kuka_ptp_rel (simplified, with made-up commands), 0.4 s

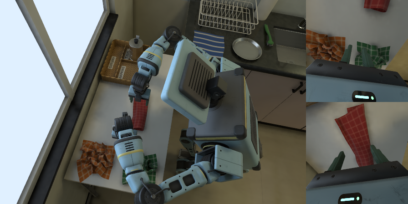R joints 144 22 -104 102 -72 81 -14, 484 -63 85, 0 0 -100, -100 1 0, 78. L joints 140 42 -96 106 104 -91 -27, 500 188 104, 0 -1 -100, -100 1 0, 30. Torso joints 310. Base. Camera 369 554 1183, 3 -50 -87, -98 -19 7

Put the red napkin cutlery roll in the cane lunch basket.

R: PTP_REL {A1 -2.21, A2 -2.41, A3 -1.41, A4 1.59, A5 -2.51, A6 -3.04, A7 3.79}
